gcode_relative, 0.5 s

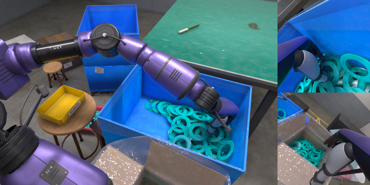R 803 92 822, 0 0 -100, 100 0 0, 168, tips 26 -18 216, 37 182 218, 7 183 219, -22 184 213, -49 181 180. L 1102 727 508, 2 2 -100, -54 -84 -3, 10, tips 30 -56 196, 31 -109 198, 10 -76 130, -17 -70 116, -38 -69 104. Camera 986 -12 1379, -30 65 -69, 91 41 -1

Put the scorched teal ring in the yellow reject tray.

T2 G91 G1 X0.0 Y0.0 Z0.0 A0.0 B0.0 C0.0 S1.1
T2 M100 (thumb) 0.1 -5.1 0.0
T2 M100 (index) 1.9 8.0 -0.3
T2 M100 (middle) -1.5 -0.1 -0.2
